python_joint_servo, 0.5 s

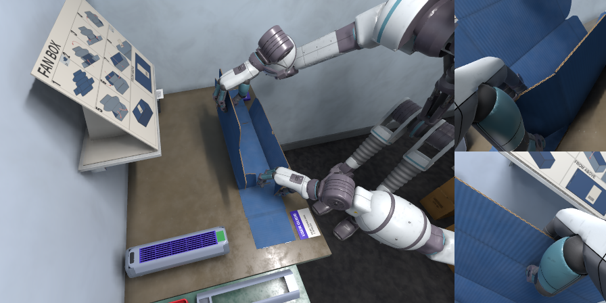R joints 46 45 -8 131 24 -102 44, 643 -359 273, 16 -6 -99, 93 -33 17, 0, tips 19 57 148, 31 73 153, 6 74 153. L joints 48 29 -49 113 39 -43 -1, 612 -105 50, 23 -35 -91, -49 76 -42, 52, tips 21 -21 153, 30 -93 155, 6 -93 155. Torso joints 474. Base. Camera 967 204 846, -29 -54 -79, -86 51 -3
right.servo_j([0.805, 0.784, -0.134, 2.284, 0.427, -1.777, 0.773])
right.gripper.move(0.000)
right.move_thumb(0.019, 0.057, 0.148)
right.move_index(0.031, 0.073, 0.153)
right.move_middle(0.006, 0.074, 0.153)
left.servo_j([0.839, 0.507, -0.861, 1.981, 0.689, -0.750, -0.023])
left.gripper.move(0.052)
left.move_thumb(0.021, -0.021, 0.153)
left.move_index(0.030, -0.093, 0.155)
left.move_middle(0.006, -0.093, 0.155)
torso.move(0.474)
base.move(0.000, 0.000, 0.000)

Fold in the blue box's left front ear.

right.servo_j([0.800, 0.779, -0.139, 2.275, 0.433, -1.769, 0.771])
right.move_thumb(0.026, 0.075, 0.140)
right.move_index(0.029, 0.056, 0.146)
right.move_middle(0.006, 0.065, 0.149)
left.servo_j([1.107, 0.472, -1.061, 1.741, 1.350, -0.707, -0.594])
left.gripper.move(0.049)
left.move_thumb(0.021, -0.024, 0.153)
